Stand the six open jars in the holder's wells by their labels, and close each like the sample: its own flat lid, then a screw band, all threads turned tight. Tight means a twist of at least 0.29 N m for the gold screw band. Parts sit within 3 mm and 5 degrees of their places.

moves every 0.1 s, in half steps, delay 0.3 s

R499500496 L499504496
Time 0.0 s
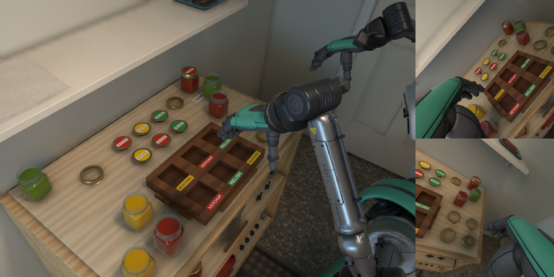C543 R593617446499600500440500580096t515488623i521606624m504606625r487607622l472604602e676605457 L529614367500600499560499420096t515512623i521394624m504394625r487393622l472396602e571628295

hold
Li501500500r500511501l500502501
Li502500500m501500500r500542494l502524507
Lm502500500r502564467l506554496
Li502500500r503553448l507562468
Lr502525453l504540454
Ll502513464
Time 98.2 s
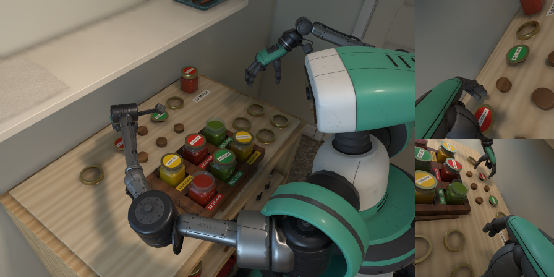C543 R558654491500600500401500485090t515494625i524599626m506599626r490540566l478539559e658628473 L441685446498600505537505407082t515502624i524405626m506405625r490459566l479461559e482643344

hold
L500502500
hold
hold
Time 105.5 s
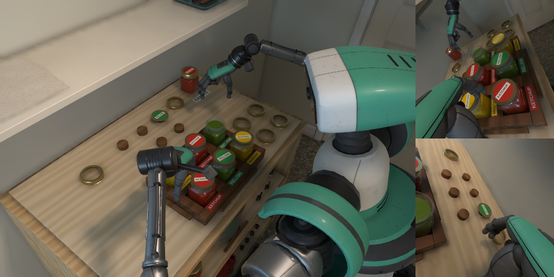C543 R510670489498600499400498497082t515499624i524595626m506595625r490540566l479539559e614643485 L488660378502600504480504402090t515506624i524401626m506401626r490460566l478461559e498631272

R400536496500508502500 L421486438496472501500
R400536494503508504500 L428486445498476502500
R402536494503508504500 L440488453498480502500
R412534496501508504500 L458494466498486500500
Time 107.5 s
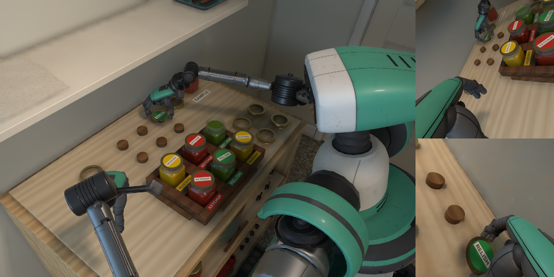C543 R464692486495600500401495511063t515507624i524585626m506586625r490540566l479539560e573649469 L458654356500600500515500401090t515506624i524401626m506401626r490460566l478461559e506627265

Rt500502500r500500499l500500499
Rt500502500m500499500
Ri500499500r500500499
Rm500499500
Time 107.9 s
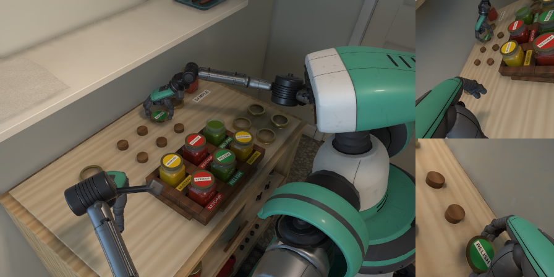C543 R464692486495600500401495511061t515509624i524586626m506585625r490540565l479539559e573649469 L458654356500600500515500401090t515506624i524401626m506401626r490460566l478461559e506627265

Rt500502500m500499500l501500499
Rr500500499
R500500500
R500492500t500501500i500498500
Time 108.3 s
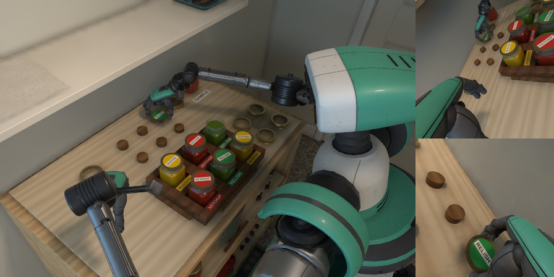C543 R464692486495600500401495511060t515510624i524586626m506584625r490540564l479539558e573649469 L458654356500600500515500401090t515506624i524401626m506401626r490460566l478461559e506627265

R504482497
R517466491i500499500r500500501l500500501
R531456481
R552450469
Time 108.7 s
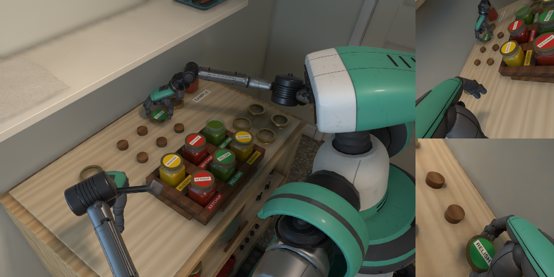C543 R464691486495600500401495511059t515510624i524585626m506583625r490540563l479539557e573648469 L458654356500600500515500401090t515506624i524401626m506401626r490460566l478461559e506627265

R566448459
R574450456
R575452453t500500501e564484532
R575452453e561480527
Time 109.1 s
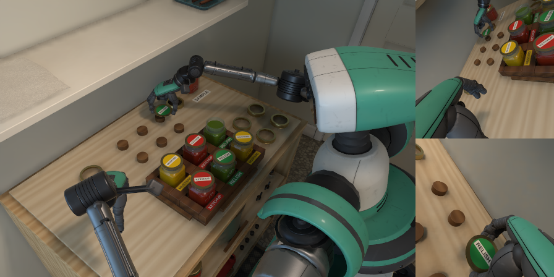C543 R473680480494600501401494511059t515510624i524585626m506583625r490540564l479539558e584647476 L458654356500600500515500401090t515506624i524401626m506401626r490460566l478461559e506627265

R575452453r500500501e556480521
R577452453t500502500
R579458451i500499500m500499500r500501500
R578470447
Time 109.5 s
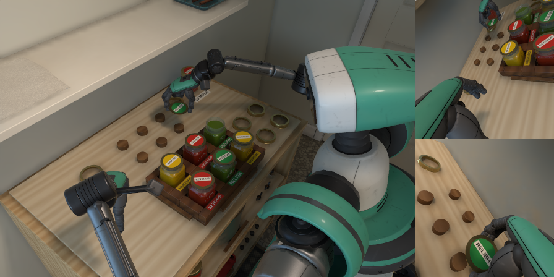C543 R489669471494600501401493512060t515509625i524585626m506583625r490540565l479539558e597644482 L458654356500600500515500401090t515506624i524401626m506401626r490460566l478461559e506627265

R578484445r500500499l500500499
R569500450i500498500r500500499
R558510458
R540514471
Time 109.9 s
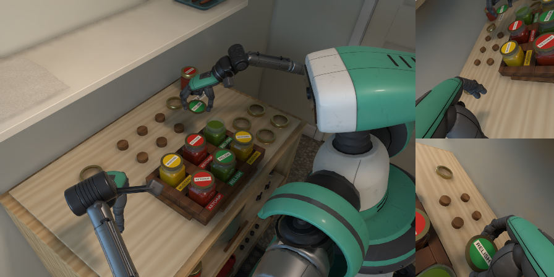C543 R503662461494600501401493512059t515510625i524585626m506583625r490541565l479539558e609642485 L459654356500600500515500401090t515506624i524401626m506401626r490460566l478461559e506627265

R524512484e516492501
R511508492
hold
R500502498500498498500
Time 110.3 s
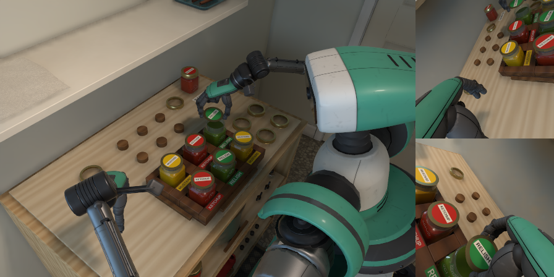C543 R514664453494600501401494512059t515510625i524585626m506583625r490541564l479539557e616642485 L459654356500600500515500401090t515506624i524401626m506401626r490460566l478461559e506627265

R500502500
hold
R500504500
R500520500
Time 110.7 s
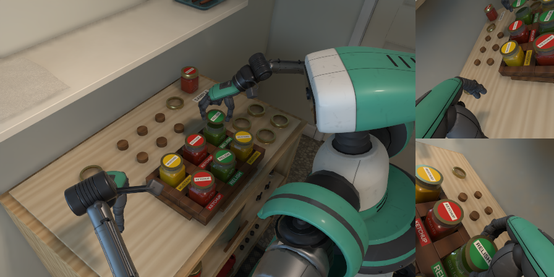C543 R515664453495600501401495511059t515510625i524585626m506583625r490541564l479539557e616641485 L459654356500600500515500401090t515506624i524401626m506401626r490460566l478461559e506628265

R502534502
R502534502
R500522500
R500516500t501502500i499499500
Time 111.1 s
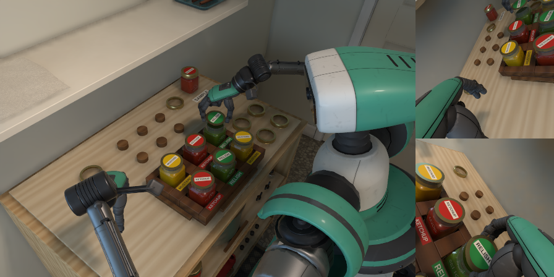C543 R515669453495600501401495511059t515510625i524585626m506583625r490541564l479539557e617642485 L458654356500600500515500401090t515506624i524401626m506401626r490460566l478461559e506628265

R502514498
R502510500
Ri500499500
hold
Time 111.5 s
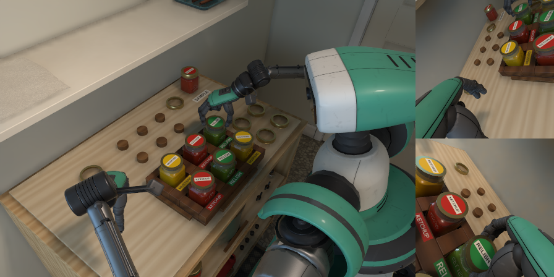C543 R515671453495600501401495511060t515510625i523585626m506584625r490541564l479539557e618643485 L458654356500600500515500401090t515506624i524401626m506401626r490460566l478461559e506627265

hold
R500502500t500501500i500499500m500499500
Rt500499500i499500500m500499500
R500500498i500501500m500501500
R500498498t500498500i500502500m500502500
R500488500t500497500i500503500m500503500
R501478504t500497500i500503500m500503500
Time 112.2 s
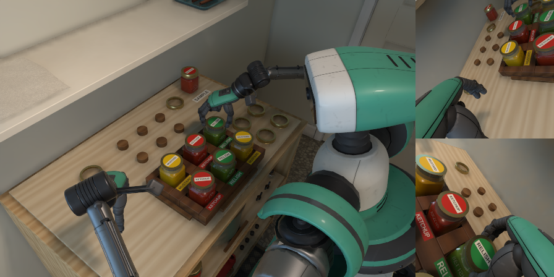C543 R515671453495600501401495511062t515509625i523586626m506584625r490541564l479539557e618644485 L459654356500600500515500401090t515506624i524401626m506401626r490460566l478461559e506628265

R493474519t500491500i500508500m500510500r500500501l500500501
R482478539500502500500t500486500i500513500m500514500
R468494564500506500500t500485499i500512500m500515500r500500502l500500502
R456514580500510498500i500506500
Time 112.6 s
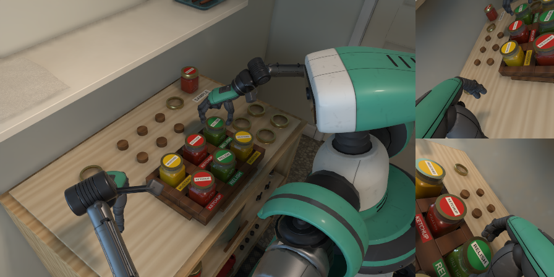C543 R514666456495600501401495511075t515503625i523592626m506592626r490540564l478539558e617642485 L459654356500600500515500401090t515506624i524401626m506401626r490460566l478461559e506627265

R447530586500512498500t500496499i500503499e467504497
R441538585500512498500e461504496
R439540585500512500500m500501500
R440542583500512500500
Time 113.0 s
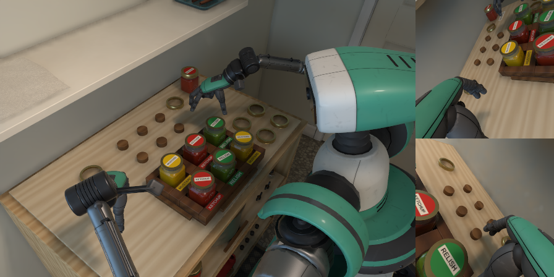C543 R504669472497600500402497518096t515490624i523601626m506604626r490541566l478539559e612643485 L459654356500600500515500401090t515506624i524401626m506401626r490460566l478461559e506627265

R440542583502512500500
R439542583502512500500
R439544583502514498500
R440542581502514498500
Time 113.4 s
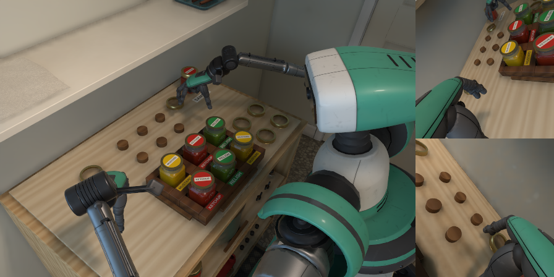C543 R492677490498600500403498526096t515490624i523599626m506604626r490541566l478539559e602645483 L459654356500600500515500401090t515506624i524401626m506401626r490460566l478461559e506627265

R445538572502512500500
R453532560502508502500
R467524544502506502500
R480514528
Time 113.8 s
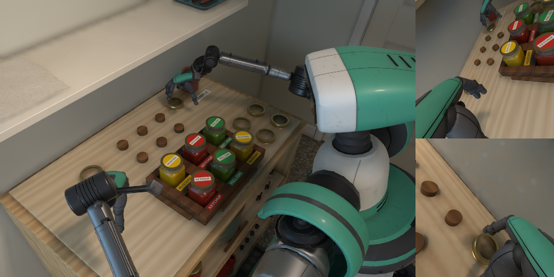C543 R481685504500600499406500533096t515490624i523599626m506604626r490541566l478539559e586646478 L458654356500600500515500401090t515506624i524401626m506401626r490460566l478461559e506627265

R490506514502502500500
hold
hold
R500502500
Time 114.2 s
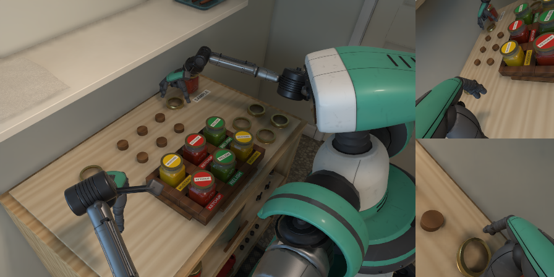C543 R476688511500600499407500536096t515490624i523599626m506604626r490541566l478539559e578645473 L459654356500600500515500401090t515506624i524401626m506401626r490460566l478461559e506627265

R500506500t500505501i501502499m500498500
R500520498t500510501i501497499m500492500
R501534496t500513501i501493499m500489500
R502532498t500511500m500489500
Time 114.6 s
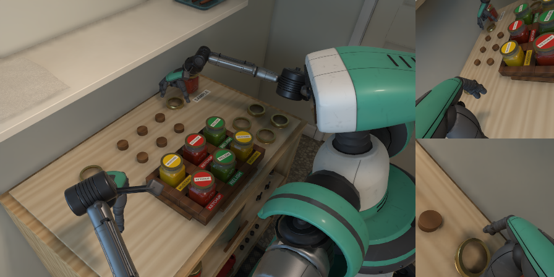C543 R476688511500600500407500536096t515491624i523599626m506604626r490541566l478539559e578645473 L459654356500600500515500401090t515506624i524401626m506401626r490460566l478461559e506627265

R500522500t500509500i500492499m500489500e504498501
R500510500t500501500i500499500m500499500e503496504
Rt500513499i499493500m500493499r500500498l501500499e502498502
Rt501527497i499488500m500488498r500500497l501500497
